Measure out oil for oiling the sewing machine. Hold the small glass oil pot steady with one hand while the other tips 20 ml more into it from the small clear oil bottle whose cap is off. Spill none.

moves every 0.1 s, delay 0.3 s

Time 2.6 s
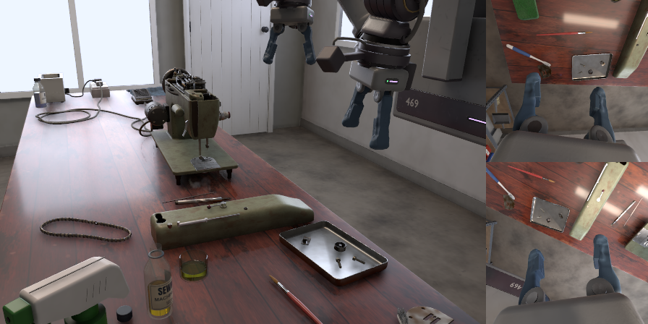C520 R523525461495598481412505547072e549473524 L543542395490599506479492597072e595478360

hold
R499501499 L499501500500500501500
R497503499499499500500 L496502499501501502500
R493508496497498501500 L490506498502503506500
R486514493495496501500 L482510496503505510500
R481520489493495502500 L474515495504506515500
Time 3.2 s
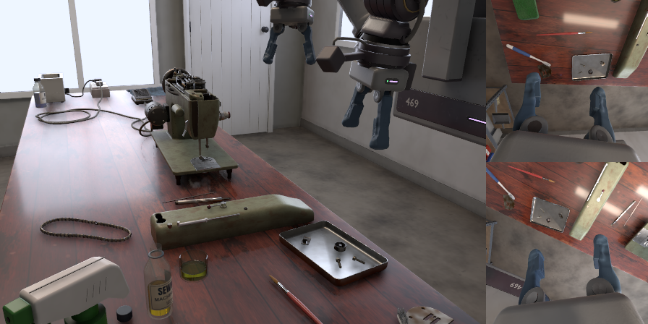C520 R523525461495598481412505547072e549473524 L543542395490599506479492597072e596478360

R476524487491494503500 L468518494505508519500
R473527486490493503500 L464521494505508521500
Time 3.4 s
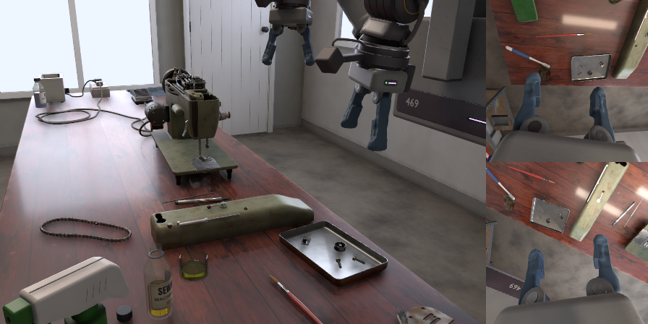C520 R522526460495598480411505546072e549474524 L542542395488599507480491598072e596478360

R472529485490493504500 L463522493504509522500
R472530484490493504500 L462521493504508523500
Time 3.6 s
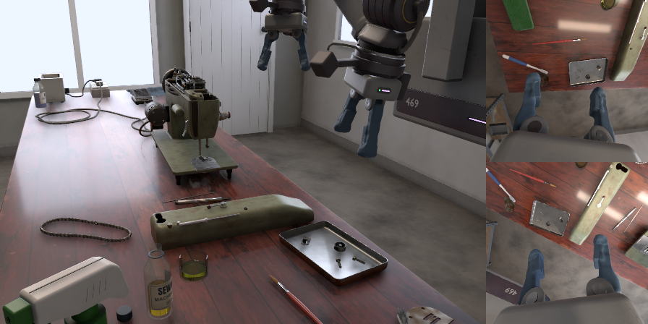C520 R519529459495597477410506543072e546475524 L538544394482598509484488598072e595480357

R472530484490493504500 L463521493503508524500
R472530483490493504500 L463521493503508524500
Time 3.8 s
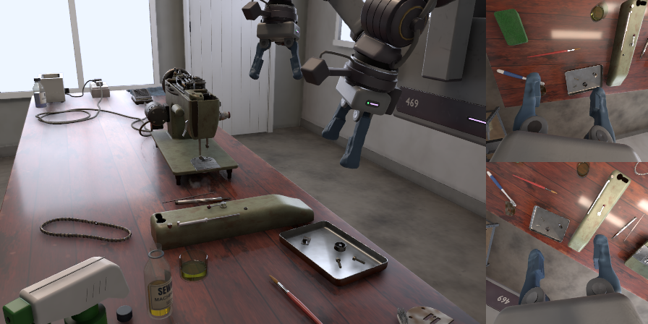C520 R515533456495596471408507540072e543478525 L532548393472595513491483598072e595483354

R471531483490493505500 L463521494503508524500
R471531483490494505500 L463521494502508524500
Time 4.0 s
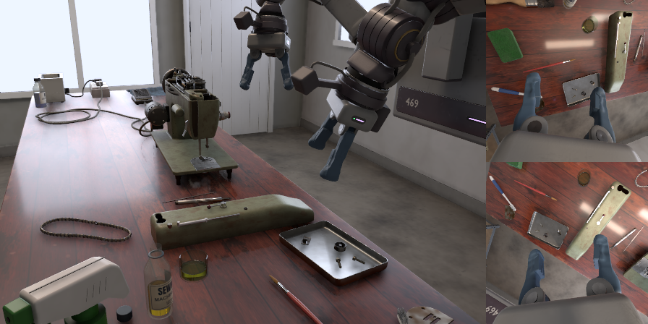C520 R511537454494594466407507536072e540481525 L526551392462591517497481598072e594487351

R472532483490494505500 L463521494502507524500
R472532483491494504500 L464521495501506525500
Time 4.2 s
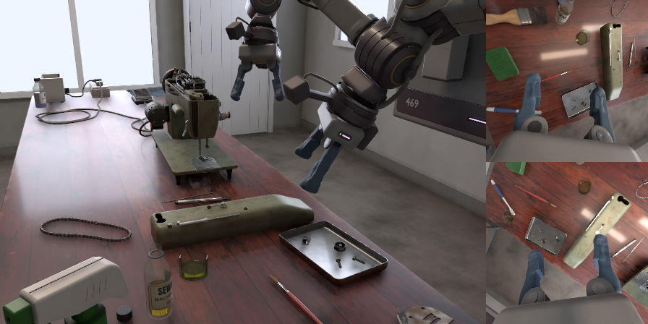C520 R506542451494592461405507531072e537484525 L521555391452585521504479598072e594491349

R472533482491495504500 L464520495501506525500
R473534481492495504500 L465521495500505525500
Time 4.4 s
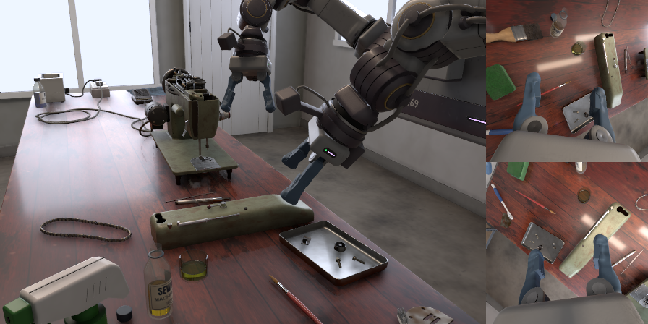C520 R502547449493590457404506527072e534487524 L515558391443578524512478597072e593496346

R473534481492495505500 L464521495500505525500
R474534480493496505500 L465521495500504525500
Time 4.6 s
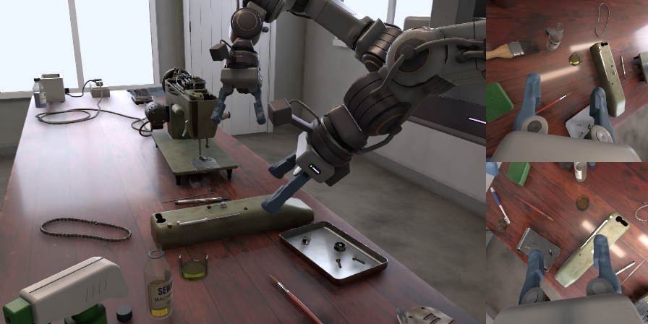C520 R497552446493587452403505524072e531490522 L509561390434570528518479596072e592501344

R475535480493496504500 L465522496500504525500
R476536478494497503500 L465522498499504525500
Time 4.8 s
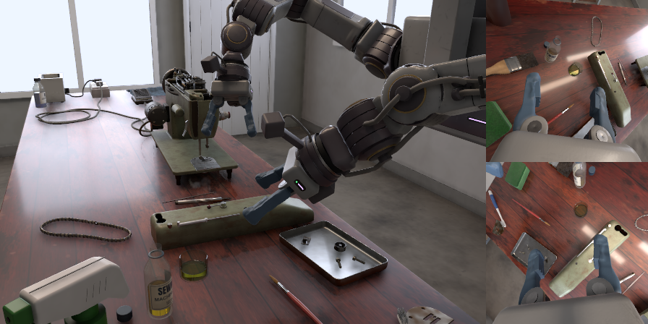C520 R493557443493585448402505521072e529494520 L503564389427561530524482595072e591507343

R479536477495497503500 L464523499499503525500
R482534478496498503500 L466523501498502523500
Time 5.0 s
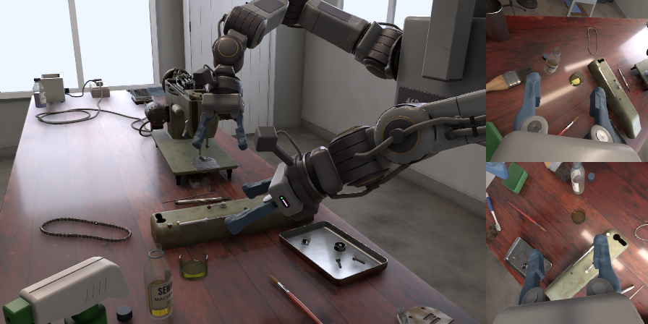C520 R489563440492583445402503518072e526497518 L497568389420551532529485595072e589513343

R487531480 L468522503498501521500
R491524484 L475518504499501516500
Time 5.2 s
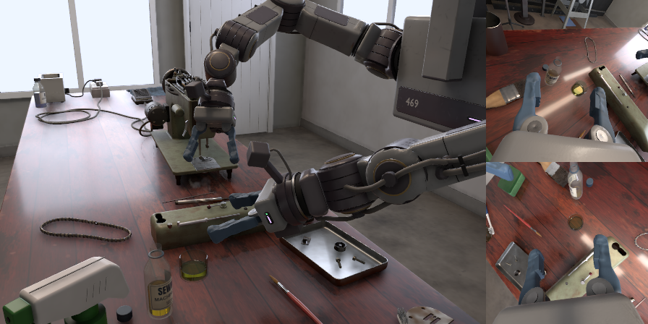C520 R485568437492581442401502516072e523501514 L492571388415540534532489594072e586520344

R495516489 L483513504
R497509493 L491508503
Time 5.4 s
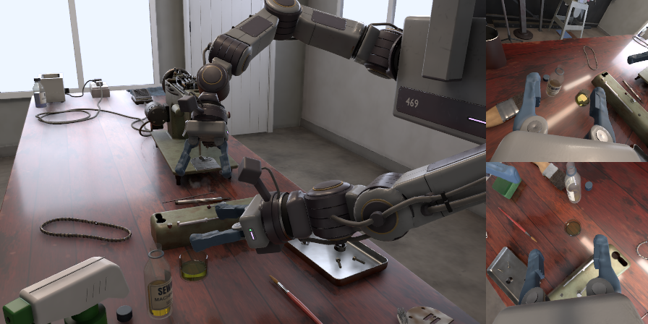C520 R482574433492580440401501515072e521505510 L486575388411529535535494593072e582527347

L495504502500500503500
hold
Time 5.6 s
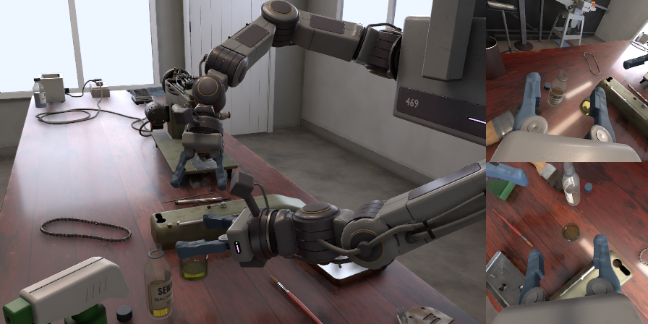C520 R480578430492579439401500514072e520509507 L481578389409521535536498593072e579534351

hold
hold
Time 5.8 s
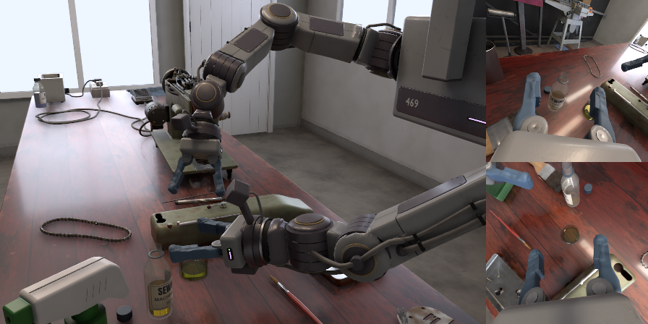C520 R479580429491579439401500514072e519510505 L479580389408518536536499593072e577537353

hold
L500501500
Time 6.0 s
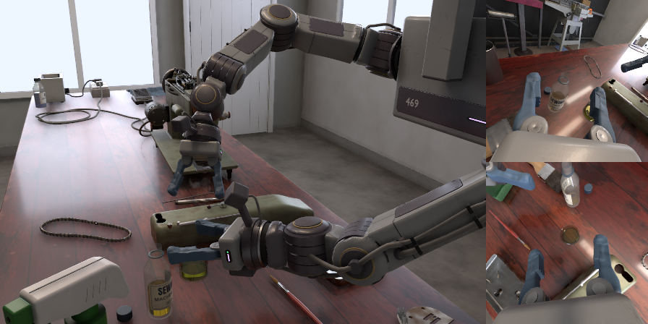C520 R479580429491579439401500514072e519510505 L479580390408517536536500593072e577538354

R500505500e500507501 L500506500e501506499
R500513500e500515501 L500514500e501514499
R501524500e500524501 L501523500e501523499
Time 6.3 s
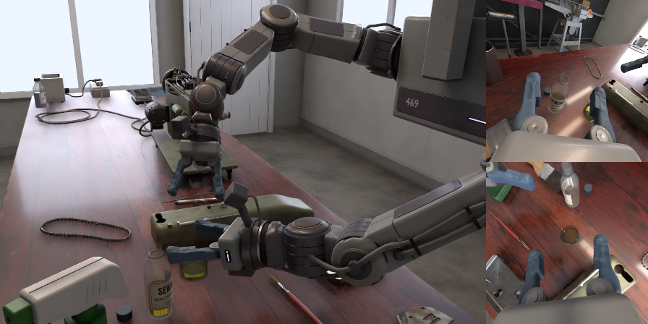C520 R479580428491579439401500514072e519510505 L479580390408516536536500593072e577538354

R501531500e499530500 L501531500e500530501
R500535500e499532499 L500535500e500533502
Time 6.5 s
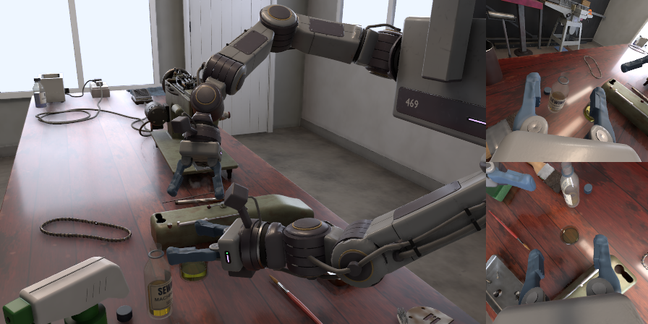C520 R479581428491579439401500514072e519511505 L479581390408516536536500593072e577538354

R500534500e499532499 L500534500e500533502
R500530500e500529500 L500530500e500529500
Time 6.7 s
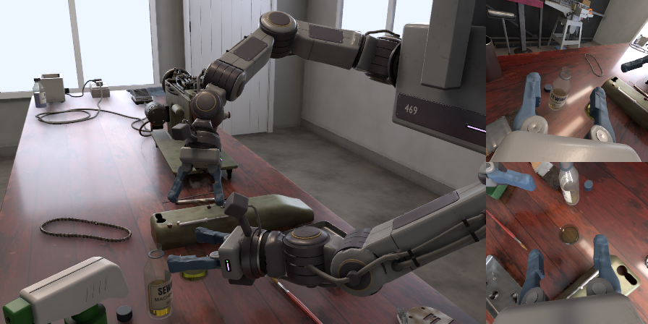C520 R479585428491579439401500514072e519514505 L479585390408516536536500593072e577542354

R500526500e500528501 L500526500e500527499
R500521500e501524502 L500521500e501523497
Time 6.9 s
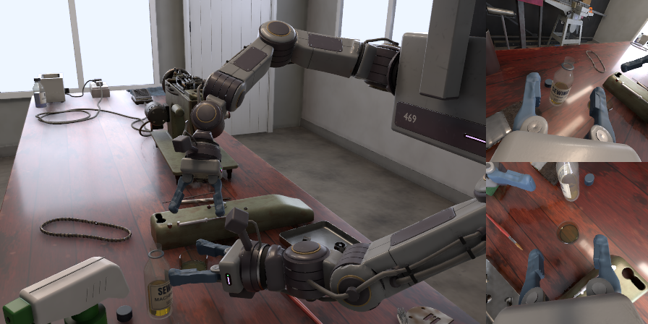C520 R479591428491579439401500514072e519519505 L479591390408516536536500593072e577547354

L500513500
R500507500
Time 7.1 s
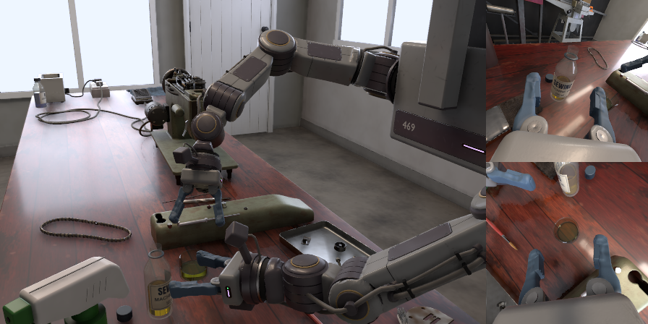C520 R479596428491579439401500514072e519524505 L479595390408516536536500593072e577552355

hold
hold
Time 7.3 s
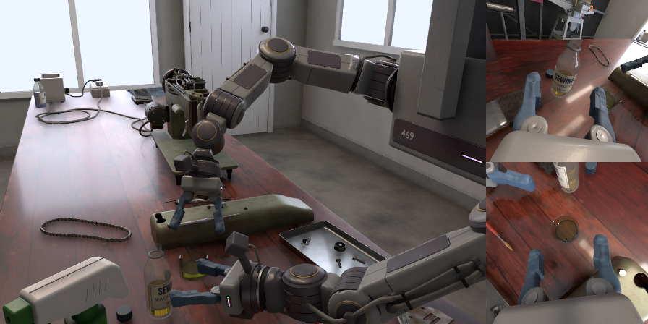C520 R479599428491579439401500514072e519528505 L479599390408516536536500593072e577556354

hold
hold
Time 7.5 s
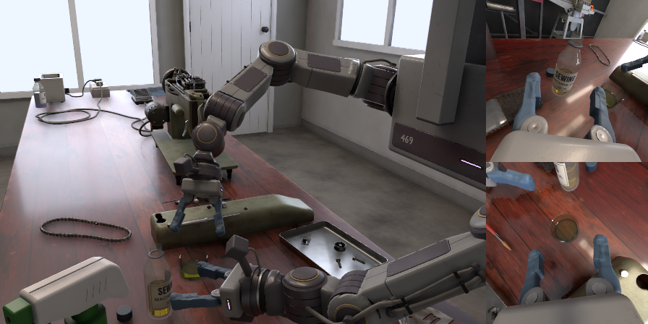C520 R479600428491579439401500514072e519530505 L479599390408516536536500593072e577558354

R500502497 L497502501
R500505493499499500500 L492504503500500499500
R500511486498498500500 L484507506499500498500
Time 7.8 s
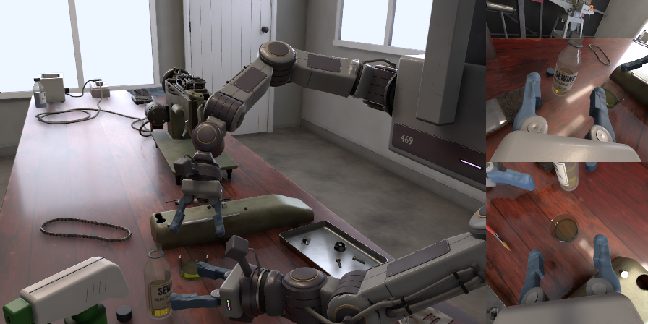C520 R479600429491579439401500514072e519530505 L479599390408516536536500593072e577558354

R499518481498497500500 L476509508499500497500
R499522477 L471510511499500497500
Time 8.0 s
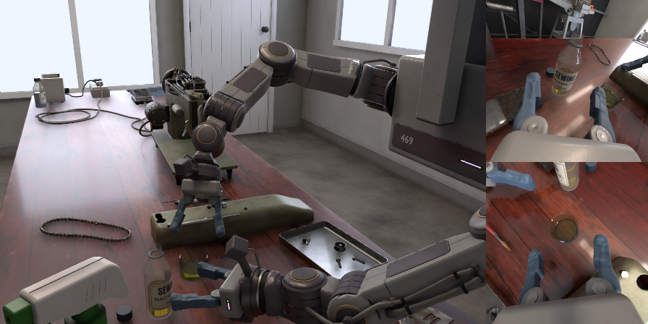C520 R479600428491579439401500514072e519530505 L479600390408516536536500593072e577558354

R499524476499498500500 L469510511
R499522479 L472508511
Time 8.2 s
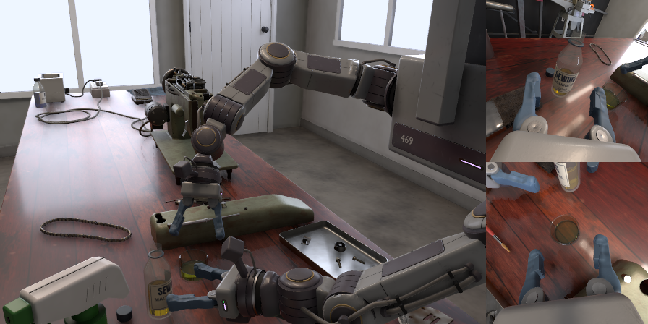C520 R479601427492578438401500514072e519531504 L477601391408517536536500593072e576559356

R499519483 L478506509
R499513489 L485504506
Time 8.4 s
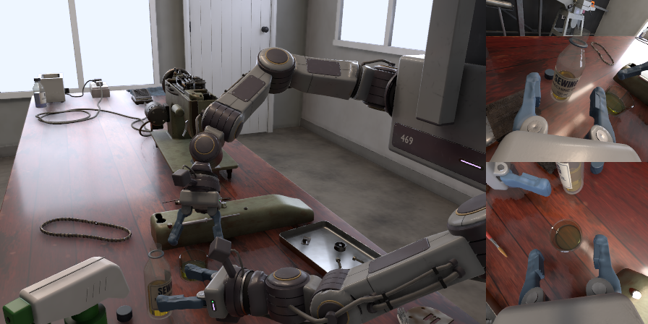C520 R479605423493578437401500512072e518534500 L472602392409519536537500593072e573561360

L492503503
R500504497 L496501501
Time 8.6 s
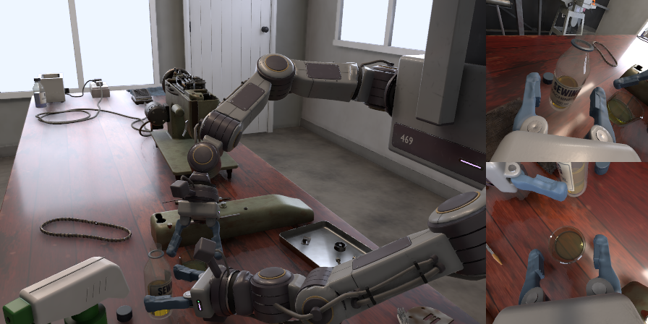C520 R479608419493577437401501511072e518537496 L468604394409520536537500593072e570563366

hold
hold
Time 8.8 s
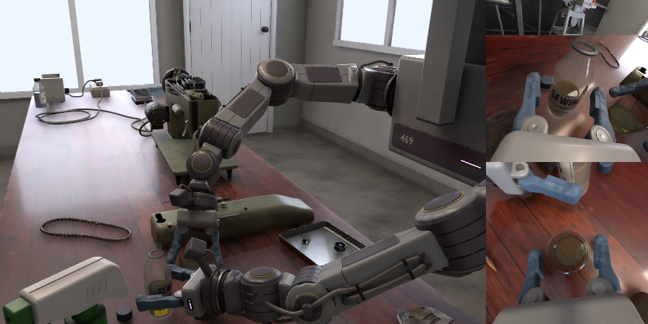C520 R479611417494577437401501511072e518540493 L465604395409520536537500593072e569565371

R500500500500500501479 L499500500500500500465
hold
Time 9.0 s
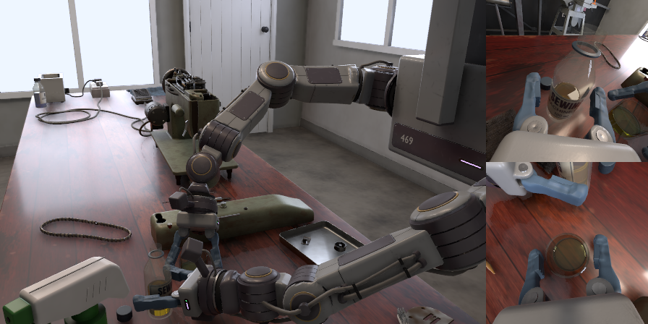C520 R479611417494577437401501511072e518540493 L464605395409520536536500593072e568566373

hold
hold
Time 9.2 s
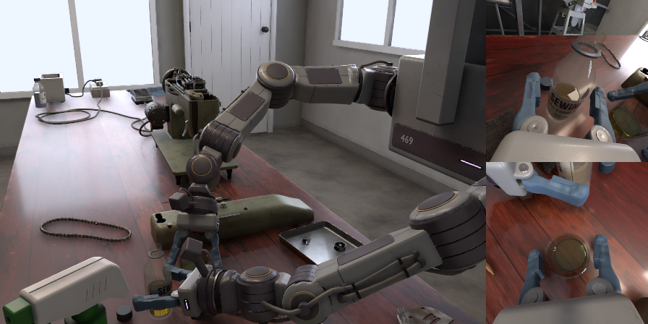C520 R479612417493577437401501511072e518540493 L464605396409520536536500593072e568566373

hold
R500501500500500500493
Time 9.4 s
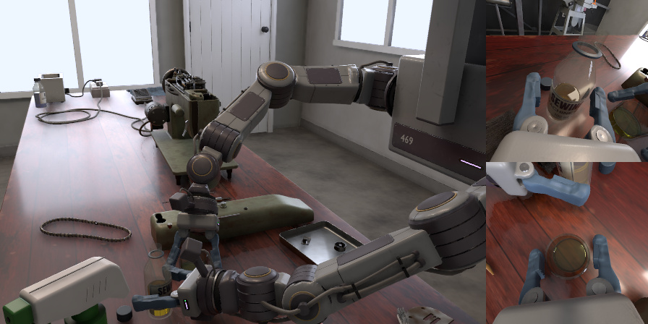C520 R479612417493577437401500511067e518540493 L463605395409520536536500593070e568566373

hold
hold
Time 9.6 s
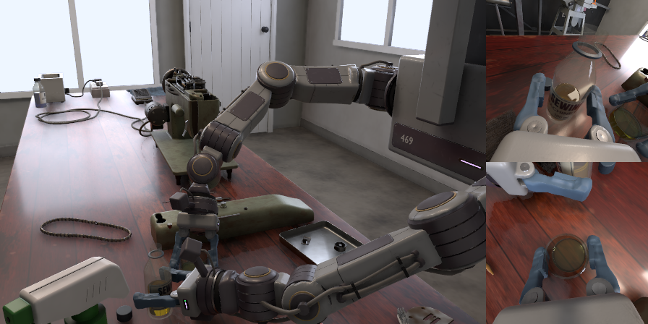C520 R479612417493577437401500511055e518540493 L463605396409520536536500593055e568566373

R500500500500500500505 L500500500500500500495
hold
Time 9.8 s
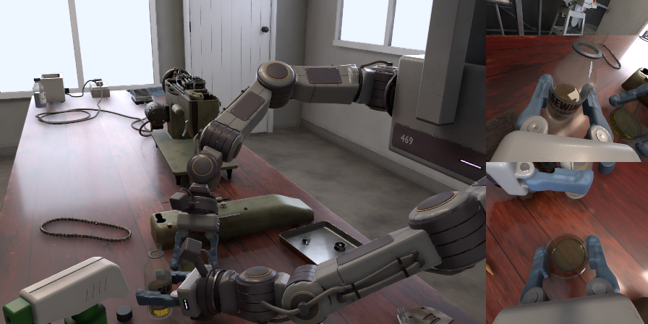C520 R479612417493577437401500511054e518540493 L463605396409520536536500593040e568566373

hold
hold
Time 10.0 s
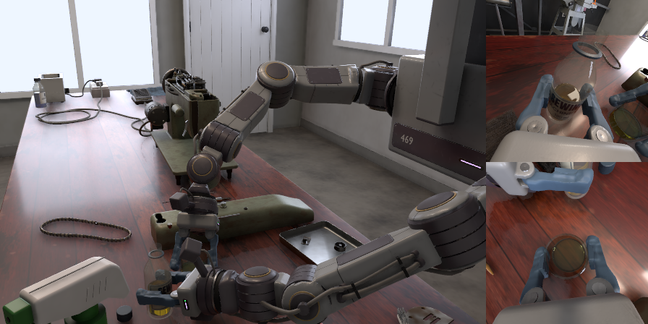C520 R479612417493577437401500511054e518540493 L463605396409520536536500593039e568566373

hold
hold
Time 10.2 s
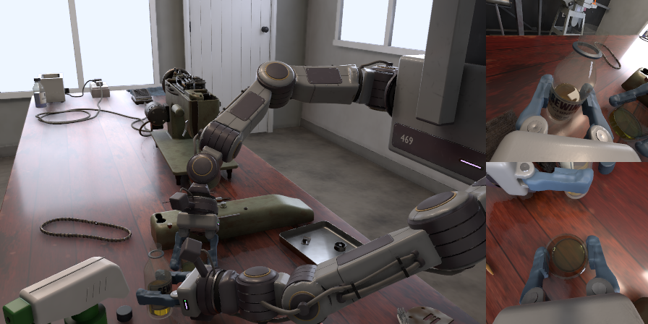C520 R479612417493577437401500511054e518540493 L463605396409520536536500593039e568566373

L500496500
L500492500499500500500
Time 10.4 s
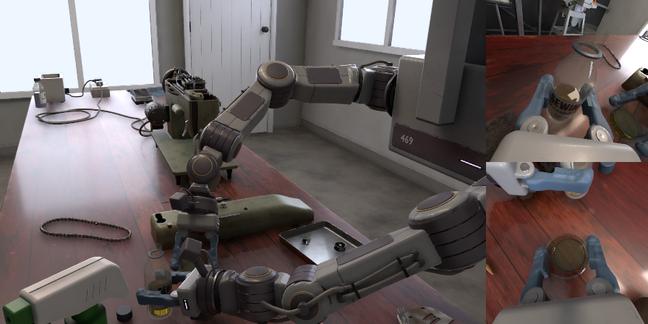C520 R479612417493577437401500511054e518540493 L463605396409520536536500593039e568566373

L501484501495502500500
L502478501491504501500
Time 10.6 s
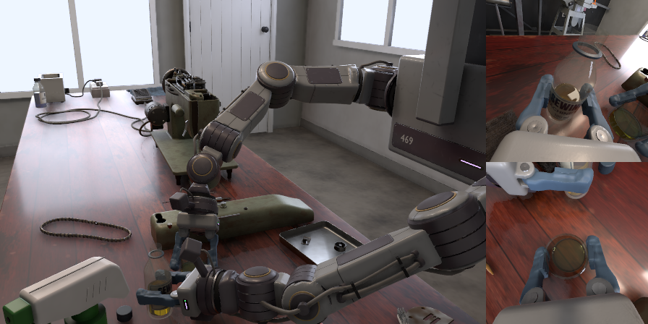C520 R479612417493577437401500511054e518540493 L463605396409520536536500593039e568566373

L503480501486506502500
L504486500482507503500
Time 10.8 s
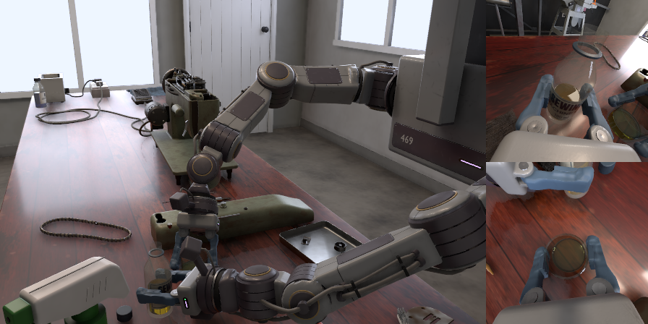C520 R479612417493577437401500511054e518540493 L463604396409520536536500593039e568566373

L504492501480509503500
L504496501479510504500
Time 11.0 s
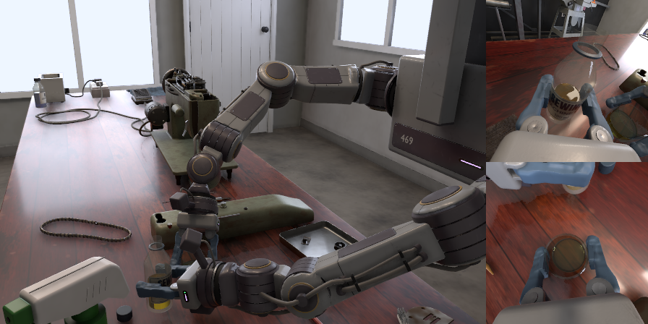C520 R479612417493577437401500511054e518540493 L464601396409521536538504593039e568562370

L503498502479510504500
L502500502479510505500
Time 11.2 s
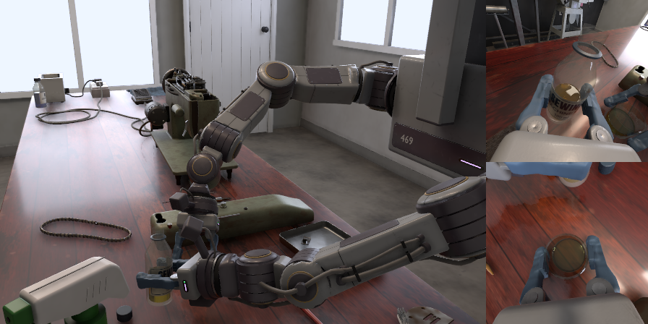C520 R479612417493577437401500511054e518540493 L464598396410523537541512590039e568558368

L501501503479511506500
L501502504479511506500
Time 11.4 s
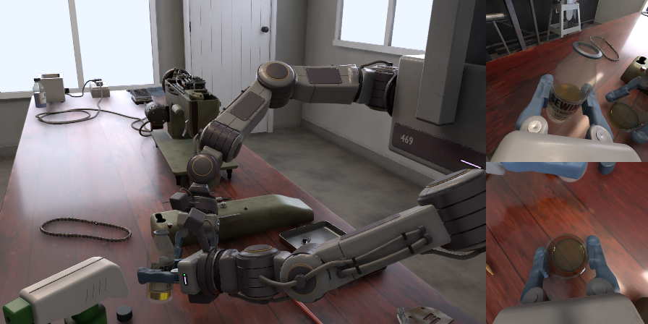C520 R479612417493577437401500511054e518540493 L465597396412526539545523586039e567556367

L500502505479511507500
L500503506480511508500
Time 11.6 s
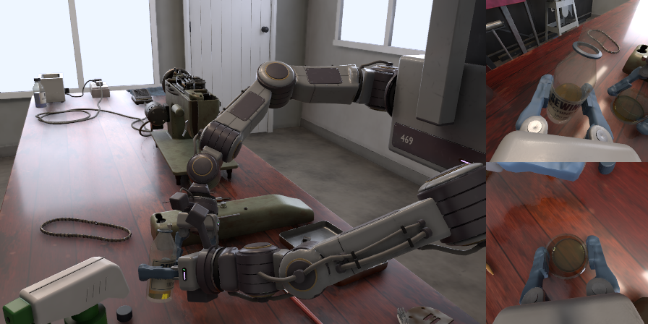C520 R479612417493577437401500511054e518540493 L465597396413528541549534580039e567554368

L499504507480511508500
L499505508480510509500
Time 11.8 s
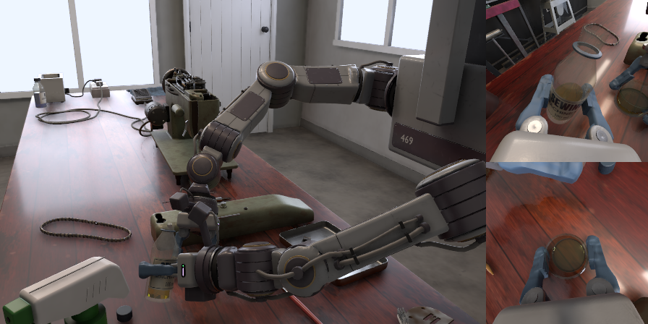C520 R479612417493577437401500511054e518540493 L465597397415530543552545572039e566553368

L498506509480509510500
L498506509480508510500
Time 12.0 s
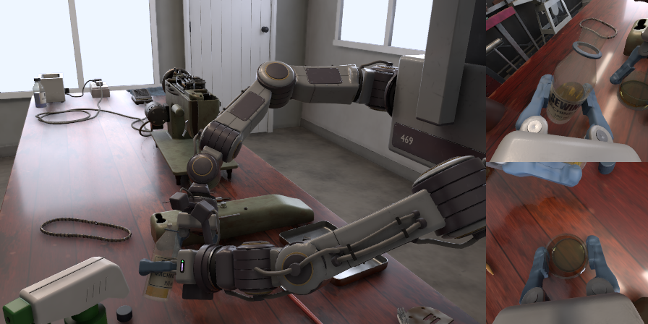C520 R479612417493577437401500511054e518540493 L465598398416531545554555564039e566553370

L498506509480507511500
L498507509480506511500
